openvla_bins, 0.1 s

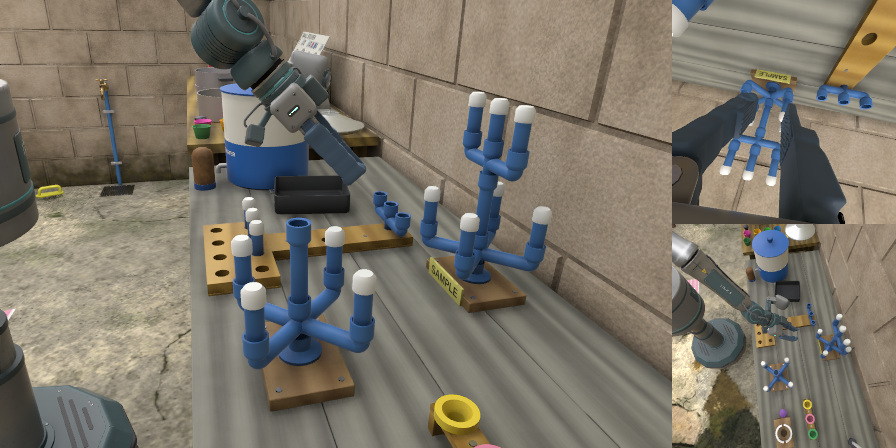R 22 -86 722, 66 66 36, -9 -40 91, 33. Camera 401, 2 -92 -40

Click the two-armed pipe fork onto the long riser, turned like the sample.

134 127 146 126 123 126 94
